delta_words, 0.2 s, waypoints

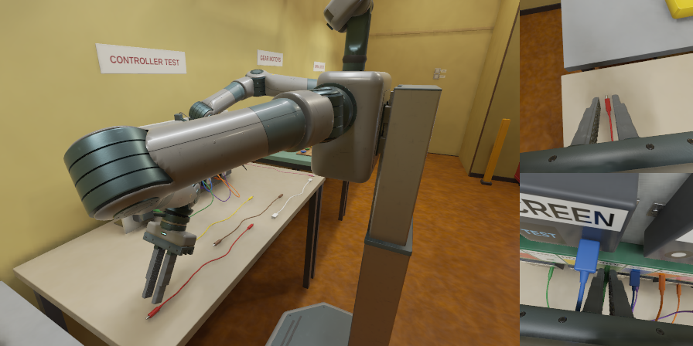R -321 367 1051, -41 88 23, 48 -1 88, 9. L -258 507 505, -25 87 -43, -87 0 50, 23. Base. Camera 564, 0 35 94, 100 -1 0

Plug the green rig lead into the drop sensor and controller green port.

R right 1 near 1 tipaway 1 tipleft 2 close 9 L left 1 down 1 B501500500
